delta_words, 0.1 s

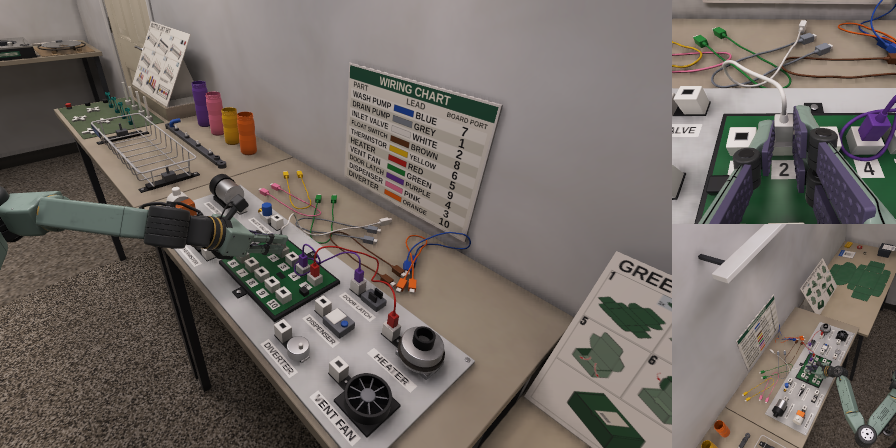R -122 526 690, 66 52 54, 64 -1 -77, 15. Base. Camera 1450, 2 57 82, 100 -3 0

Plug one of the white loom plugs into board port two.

R right 1 down 3 away 1 tipnear 1 tipleft 1 open 15 B500500500
